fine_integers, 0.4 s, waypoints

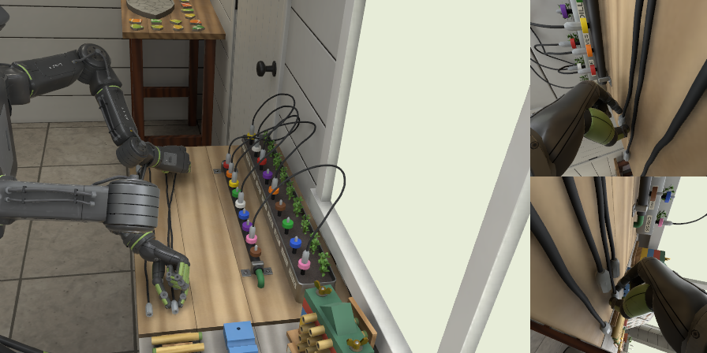R 433 -218 12, 0 -79 -61, 100 -1 1, 2, tips 15 35 124, 16 59 125, 7 45 63, -10 43 56, -22 42 51. L 501 328 11, 16 77 -61, -98 21 0, 11, tips 15 -28 124, 15 -65 126, 6 -43 74, -10 -40 66, -21 -40 59. Base. Camera 327 -1168 936, 24 82 -53, 97 -23 9
43259,-21787,1167,16852,16577,-8209,216,1490,3501,12410,1562,5937,12538,660,4497,6254,-984,4287,5574,-2195,4216,5109,50058,32758,1146,-14718,18113,7213,1123,1466,-2793,12402,1487,-6500,12575,617,-4332,7433,-974,-4033,6597,-2146,-3959,5912,0,0,0

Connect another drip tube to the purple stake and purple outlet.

43268,-21810,1112,16855,16585,-8204,0,1737,4900,11974,1814,4521,11987,656,4505,6256,-1001,4324,5625,-2161,4218,5118,50054,32445,1211,-14719,18118,7207,1067,1495,-2827,12400,1521,-6591,12567,570,-4289,7353,-977,-4035,6605,-2069,-3958,5888,3,1,-1
